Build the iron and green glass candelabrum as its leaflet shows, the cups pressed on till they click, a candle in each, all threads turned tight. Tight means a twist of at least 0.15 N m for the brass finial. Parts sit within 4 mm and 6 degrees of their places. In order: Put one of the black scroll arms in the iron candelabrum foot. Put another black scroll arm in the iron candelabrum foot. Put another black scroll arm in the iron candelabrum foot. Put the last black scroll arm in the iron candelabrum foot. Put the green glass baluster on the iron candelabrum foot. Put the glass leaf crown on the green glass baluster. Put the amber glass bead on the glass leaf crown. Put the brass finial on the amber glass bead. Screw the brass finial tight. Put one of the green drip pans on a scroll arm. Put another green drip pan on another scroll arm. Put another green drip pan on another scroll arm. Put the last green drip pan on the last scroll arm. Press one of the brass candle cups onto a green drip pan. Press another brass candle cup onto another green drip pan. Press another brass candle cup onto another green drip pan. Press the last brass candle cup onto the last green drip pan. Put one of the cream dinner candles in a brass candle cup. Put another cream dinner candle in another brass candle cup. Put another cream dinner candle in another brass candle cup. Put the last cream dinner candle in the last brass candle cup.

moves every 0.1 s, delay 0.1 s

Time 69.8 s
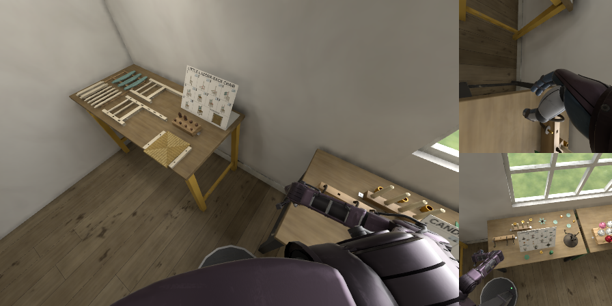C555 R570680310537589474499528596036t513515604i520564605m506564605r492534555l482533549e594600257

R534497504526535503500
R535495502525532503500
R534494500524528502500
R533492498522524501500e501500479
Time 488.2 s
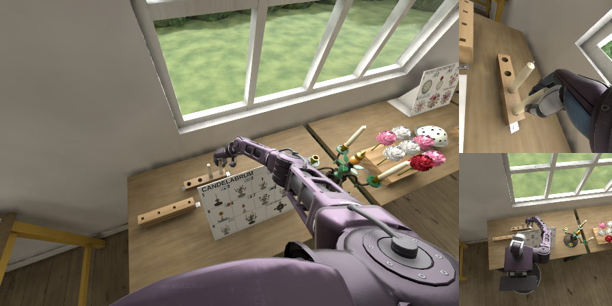C555 R487677355496599491410500543014t513523605i519550606m503549605r492534556l482533550e541600302

R500477500
R503472503
R506463511
R510454519
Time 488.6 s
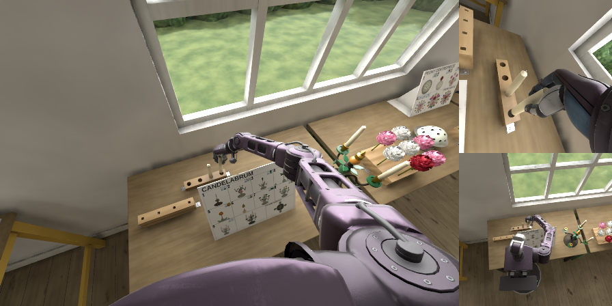C555 R487669355496599491410500543014t513523605i519550606m503549605r492534556l482533550e548595305

R513450525500499500500
R514451527
R513457525e503476512
R511464522
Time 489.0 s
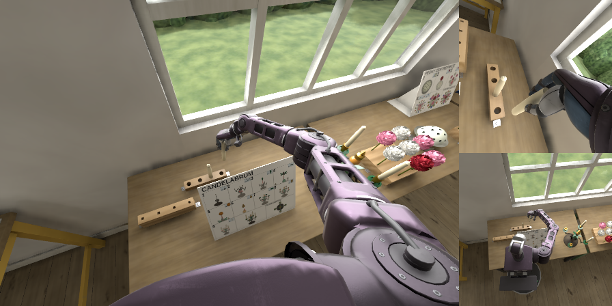C555 R492651364496599491409500542014t513523605i519550606m503549605r492534556l482533550e553586309

R508473517
R506483512
R504489507
hold
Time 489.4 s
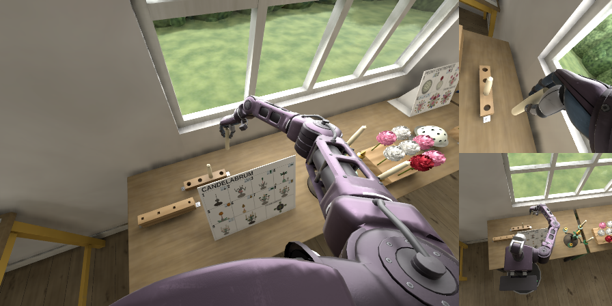C555 R496640371496599491409500542014t513523605i519550606m503549605r492534556l482533550e552580312

R500498500
hold
hold
B500500499
B500500492
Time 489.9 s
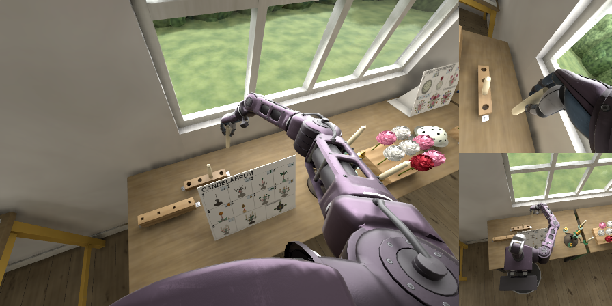C555 R497639372496599491409500542014t513523605i519550606m503549605r492534556l482533550e552579313

B500500480
B501500464
B501499450
B501499440
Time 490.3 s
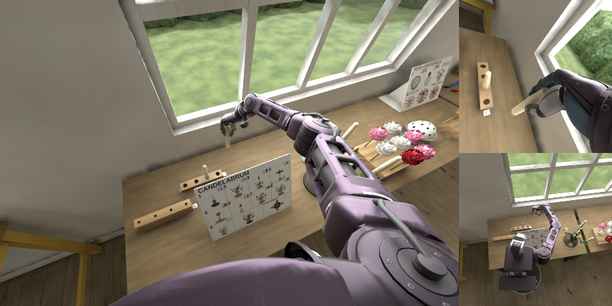C555 R497639372496599491409500542014t513523605i519550606m503549605r492534556l482533550e552579313

B501499431
B501500426
B501499424
B500499427
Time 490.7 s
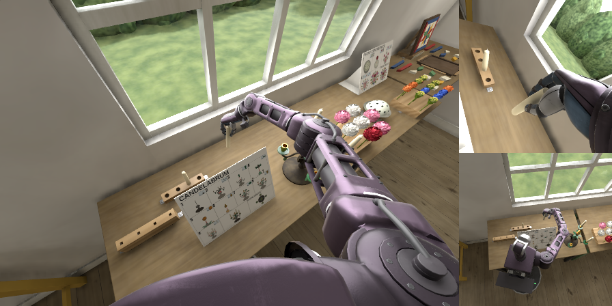C555 R497639372496599491409500542014t513523605i519550606m503549605r492534556l482533550e552579312

B500499431
B501500438
B501500451
B501500464
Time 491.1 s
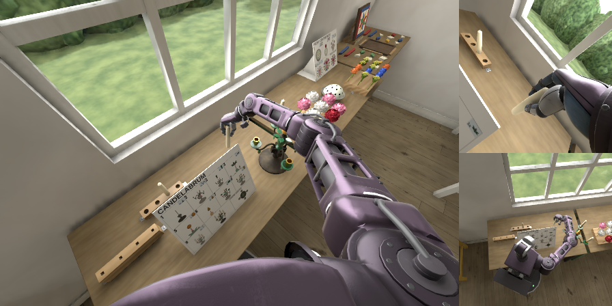C555 R497639372496599491409500542014t513523605i519550606m503549605r492534556l482533550e553579312

B500500478
hold
hold
hold
